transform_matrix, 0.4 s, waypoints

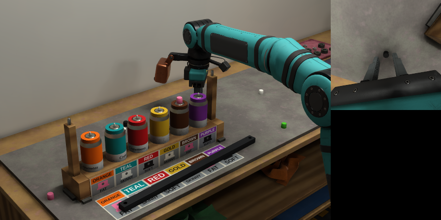R 738 -366 52, 0 0 -100, -38 92 0, 33. Base. Camera 29 897 738, 49 -75 -44, -84 -55 -1
matrix: -0.924 -0.384 -0.002 0.738 -0.384 0.924 0.001 -0.366 0.001 0.002 -1.000 0.052; gripper: 0.033
base: 0.000 0.000 0.000

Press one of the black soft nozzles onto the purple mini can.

matrix: -0.924 -0.384 -0.001 0.737 -0.384 0.924 0.001 -0.366 0.001 0.001 -1.000 0.027
